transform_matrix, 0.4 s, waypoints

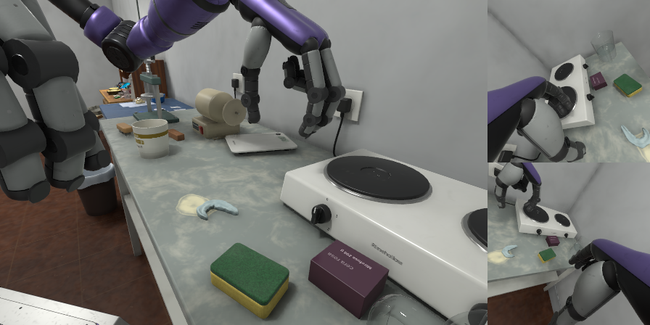R 653 -110 230, 0 0 -100, 100 0 0, 168, tips 26 -18 216, 37 182 218, 7 183 219, -22 184 213, -49 181 180. L 887 247 178, -3 2 -100, -93 38 4, 98, tips 26 -20 218, 41 -144 220, 11 -144 219, -18 -70 113, -37 -69 103. Camera 927 -272 306, -20 89 -40, 98 22 0
right matrix: 0.001 1.000 0.001 0.653 1.000 -0.001 0.000 -0.110 0.000 0.001 -1.000 0.230; gripper: 0.168; thumb: 0.026 -0.018 0.216; index: 0.037 0.182 0.218; middle: 0.007 0.183 0.219; ring: -0.022 0.184 0.213; little: -0.049 0.181 0.180
left matrix: -0.378 -0.925 -0.033 0.887 -0.926 0.378 0.015 0.247 -0.001 0.037 -0.999 0.178; gripper: 0.098; thumb: 0.026 -0.020 0.218; index: 0.041 -0.144 0.220; middle: 0.011 -0.144 0.219; ring: -0.018 -0.070 0.113; little: -0.037 -0.069 0.103

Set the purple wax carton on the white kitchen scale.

right matrix: 0.000 1.000 -0.001 0.653 1.000 0.000 0.001 -0.110 0.001 -0.001 -1.000 0.230
left matrix: -0.518 -0.855 -0.002 0.957 -0.855 0.518 0.005 0.111 -0.003 0.004 -1.000 0.161; gripper: 0.106; thumb: 0.026 -0.016 0.218; index: 0.042 -0.148 0.220; middle: 0.011 -0.148 0.219; ring: -0.018 -0.071 0.116; little: -0.036 -0.068 0.104
